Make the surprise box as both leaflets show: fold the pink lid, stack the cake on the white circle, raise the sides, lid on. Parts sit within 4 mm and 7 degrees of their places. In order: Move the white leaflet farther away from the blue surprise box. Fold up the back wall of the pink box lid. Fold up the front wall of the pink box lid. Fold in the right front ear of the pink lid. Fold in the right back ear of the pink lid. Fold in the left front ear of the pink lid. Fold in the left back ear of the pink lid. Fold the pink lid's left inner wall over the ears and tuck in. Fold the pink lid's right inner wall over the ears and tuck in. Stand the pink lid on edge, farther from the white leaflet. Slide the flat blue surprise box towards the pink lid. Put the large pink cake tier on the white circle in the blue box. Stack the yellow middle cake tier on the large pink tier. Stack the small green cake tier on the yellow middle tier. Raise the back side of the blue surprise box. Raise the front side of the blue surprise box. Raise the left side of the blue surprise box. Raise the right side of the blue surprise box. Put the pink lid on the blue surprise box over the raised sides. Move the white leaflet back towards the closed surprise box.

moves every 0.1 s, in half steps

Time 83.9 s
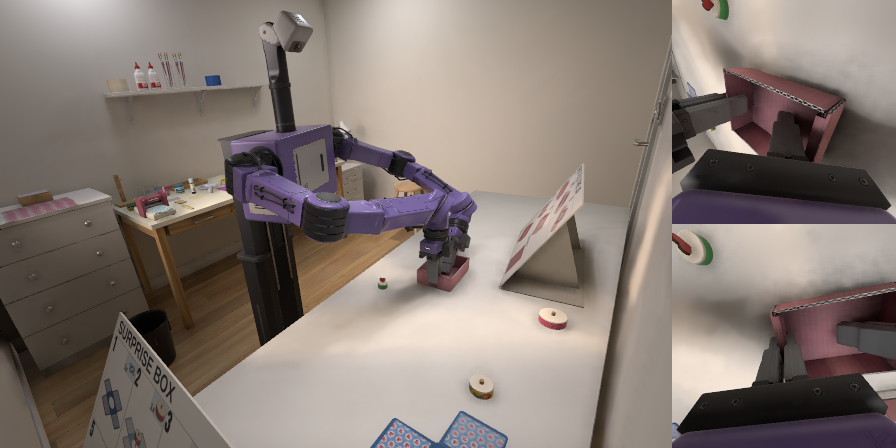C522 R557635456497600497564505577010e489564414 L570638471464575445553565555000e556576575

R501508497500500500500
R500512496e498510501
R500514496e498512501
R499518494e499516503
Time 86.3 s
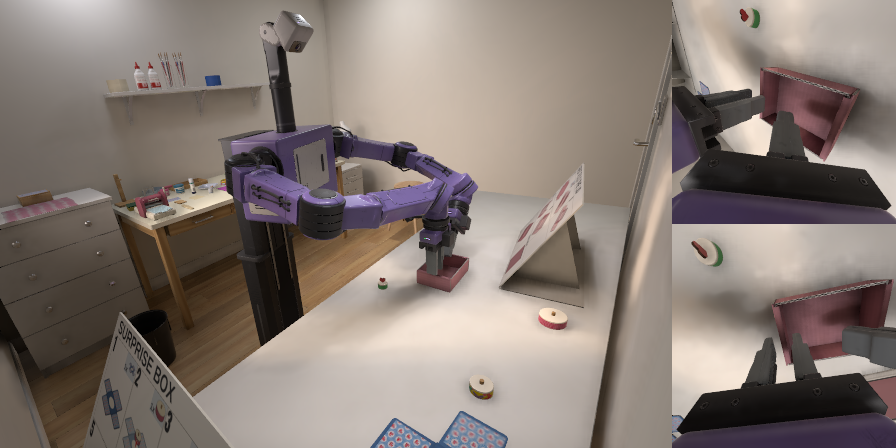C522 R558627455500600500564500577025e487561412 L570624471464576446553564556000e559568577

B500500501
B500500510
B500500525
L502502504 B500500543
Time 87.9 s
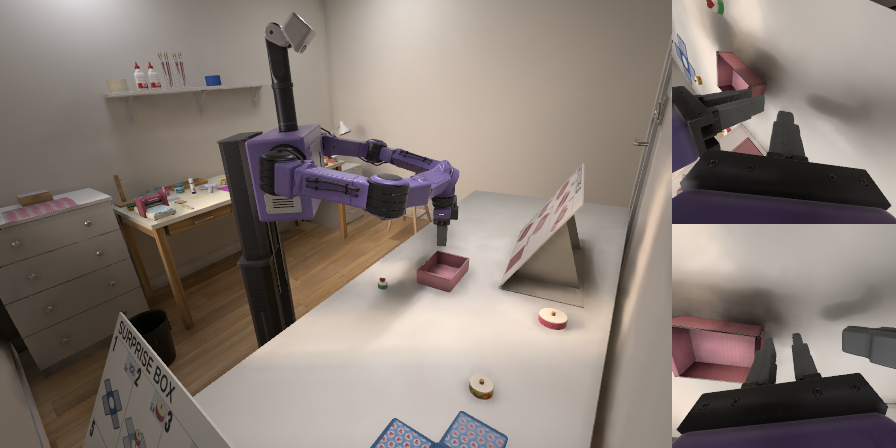C522 R575627497500600500534500594025e524561432 L581624516485576437531564570000e534568612

R494496481 L492496517500506496510
R485492455502502504500 L482490536501514490514
R472488417505508511500e464494432 L470482568502524482500
R461486392513514521503e450496417 L456476592503534475510
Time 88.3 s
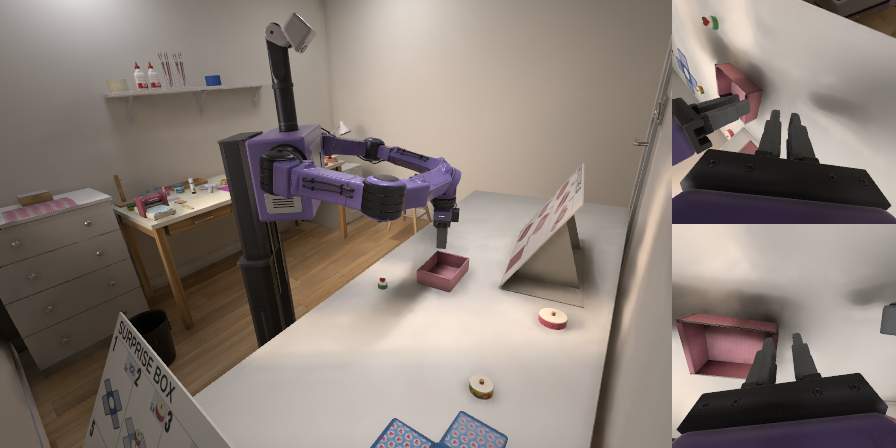C522 R572625489497600502536499593025e521560426 L578622523485578439542561567024e532566617

R456488380518520532500e442496414 L451474611505540471500
R456492384523524542505e445496428 L445474617504542469509
R460496396526528549500e453502447 L446474621504544469500
R461498408528530551500e463506462 L446472621504544469510
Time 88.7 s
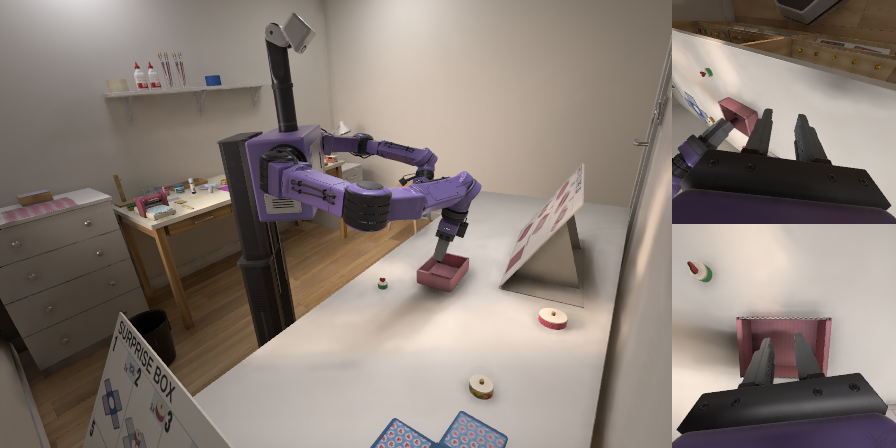C522 R565624470475595517549497587030e511560413 L569617543486582444567550555043e522563633

R465500422526528549500e471508473 L448472621504544469500
R468500433523526544500 L446472619504544469510
R474500449518518532500 L446472619505544471500
R480500464511512521500 L446472619505544471500
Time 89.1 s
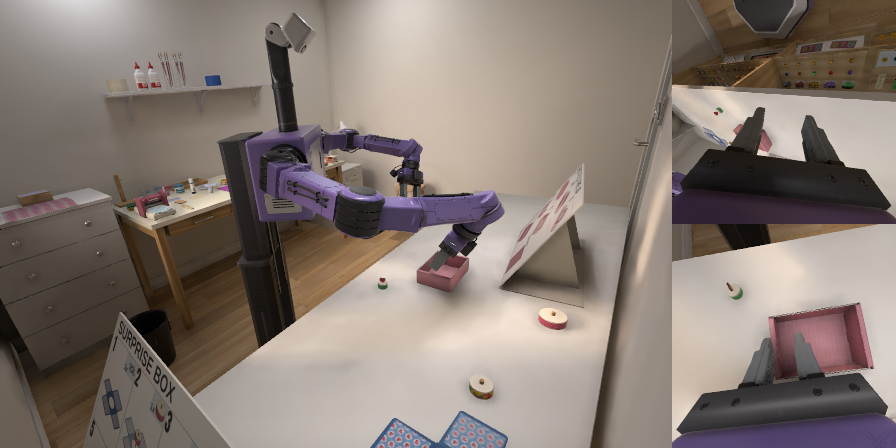C522 R559624459458584534562499579030e507561409 L560612563488586450587534537053e507558646

R487500479 L448472621505544471500
L448472621504546469500
L448472621504546469500
L448472619504544469503
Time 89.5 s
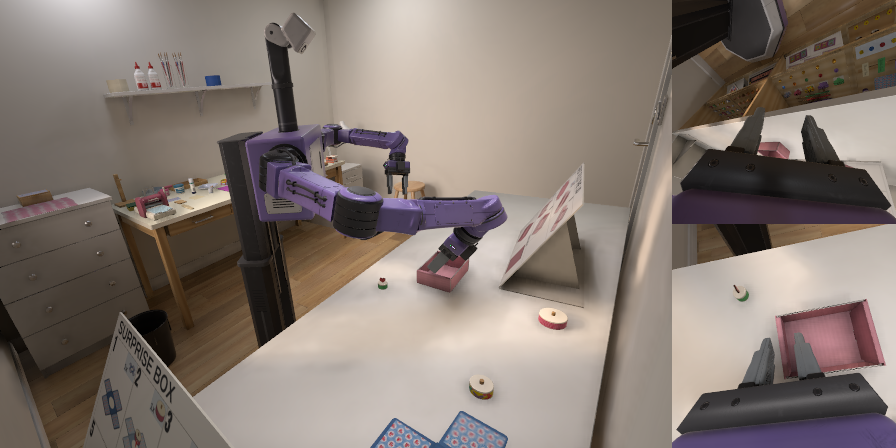C522 R558624457456582536563500578030e506561408 L551607584492589454598516513053e489552655

L452472608505540471500
L459476595503536475500
L468482572504528481500e430476502
R500500500 L480488549503518490500
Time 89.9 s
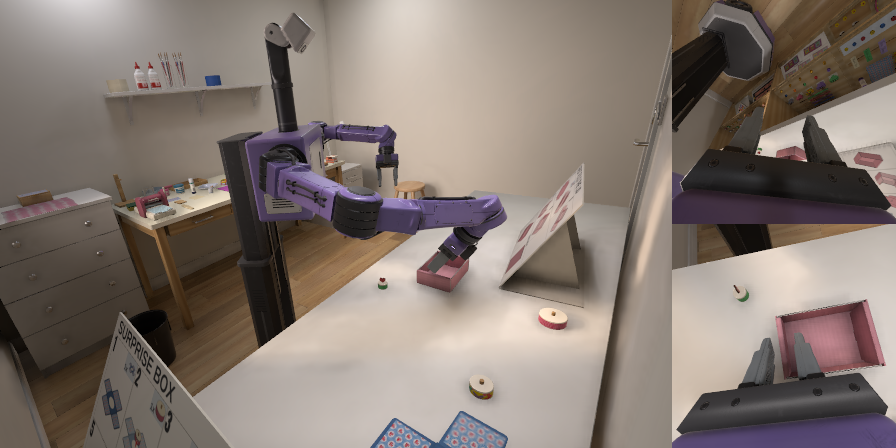C522 R558624457456582536563500578030e506561408 L545604598496590457600502495056e472547658

L487494526502510496500
L495498511
hold
hold
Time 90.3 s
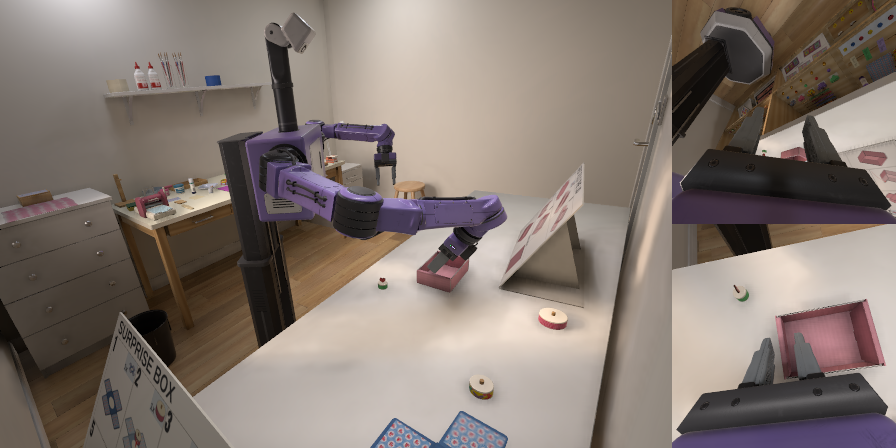C522 R558624457456582536563500578030e506561408 L544603601496590458600500491056e469546658

hold
hold
hold
R498500500
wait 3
R498512498500500500496
R498526496
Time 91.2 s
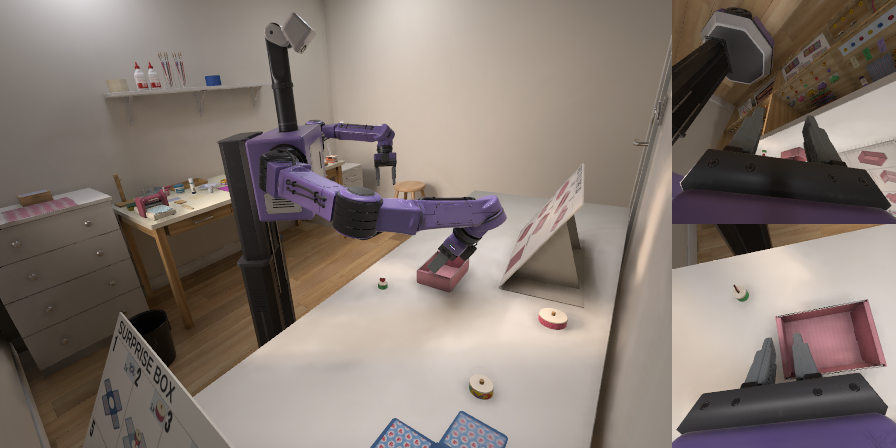C522 R558625457456582536563500578026e506561408 L544603601496590458600500491056e469546658

R497546494500502502496
R497556494
R498550496e501526508
R498536498
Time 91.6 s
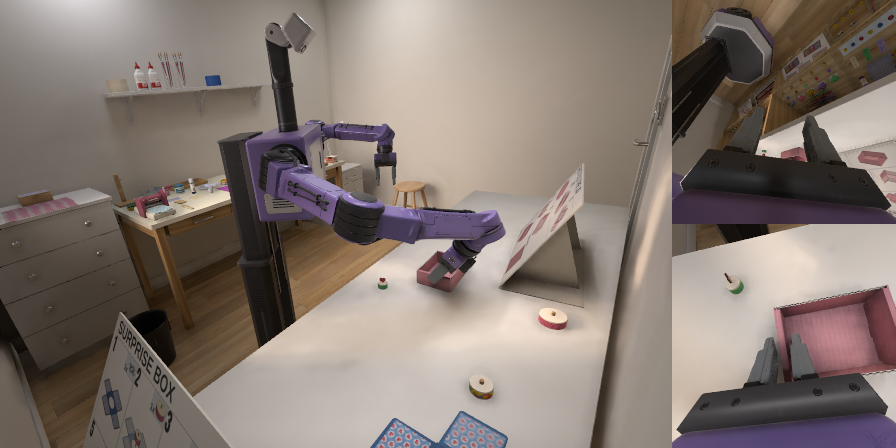C522 R557633456455582536563501577022e506564409 L544603601496590458600500491056e469546657

R500518498
hold
R500502500
R500500500500500498496
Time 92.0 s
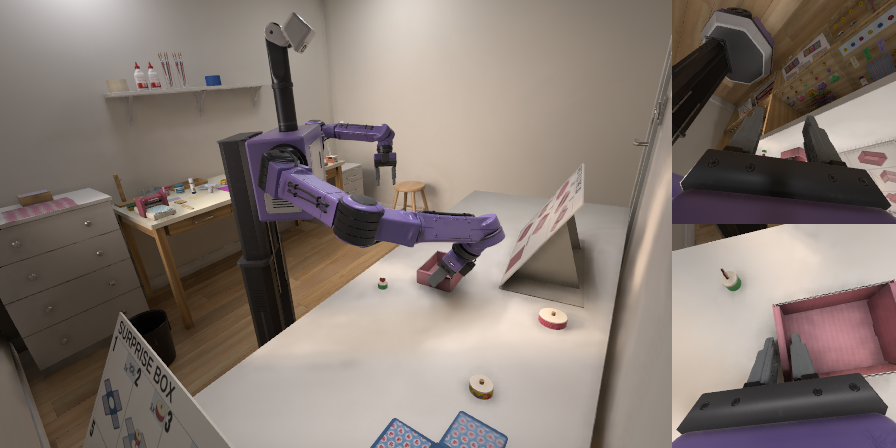C522 R557635456455582536564501577022e506565410 L544603601496590458600500491056e469545658

hold
R500500500500500500496
hold
R500500500500500500496
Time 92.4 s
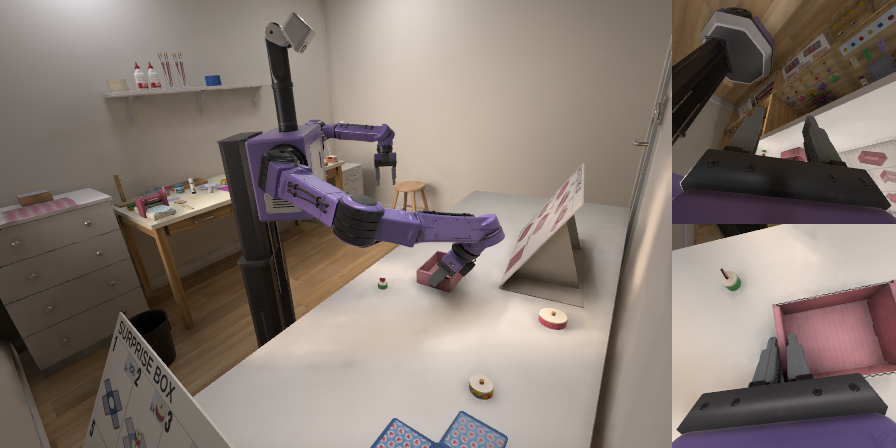C522 R557635456456582536564500577014e506565410 L544603601496590458600500491056e469545658

hold
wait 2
R507494507498498496500
R516488516493494491500
R532480532486488482500
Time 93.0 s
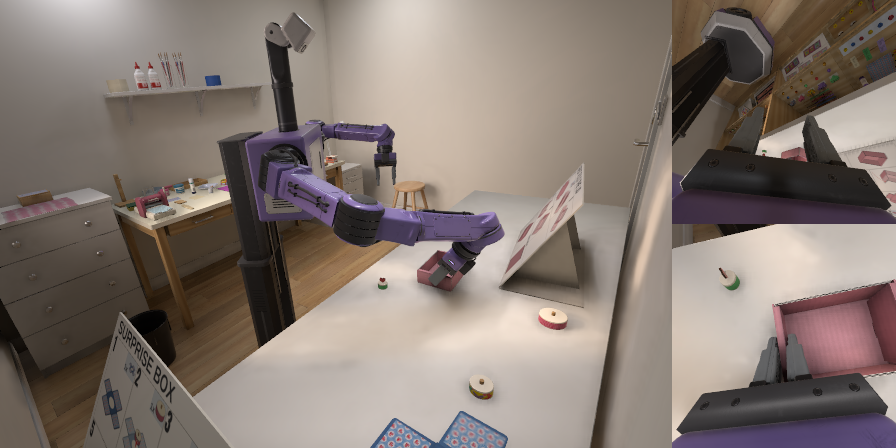C522 R558634457457583534563500578014e507565410 L544603601496590458600500491056e469545658

R544476545481484474500
R550474552478482468500e527486525
R551476556478482464500
R551478556477482462500
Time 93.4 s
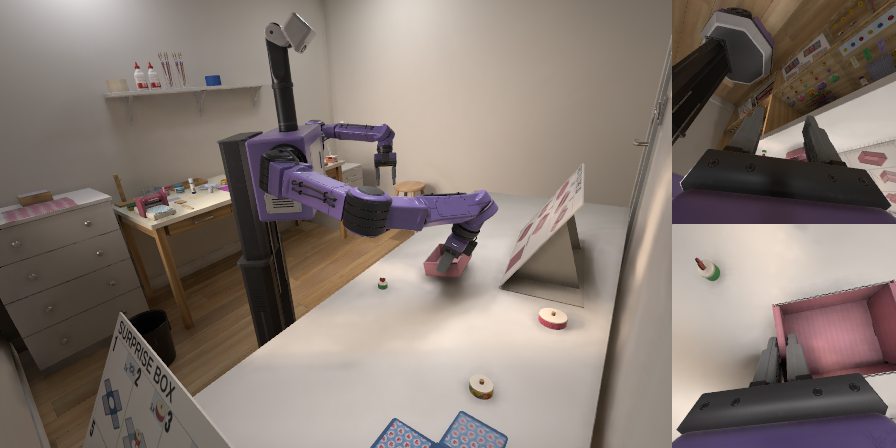C522 R566630465469593520554501584014e512562414 L544603602496590458600500491056e469545658

R551478556479482462500
R551482556481480462500
R551482558481480462500e526492533
R549486557481480462500e522498532
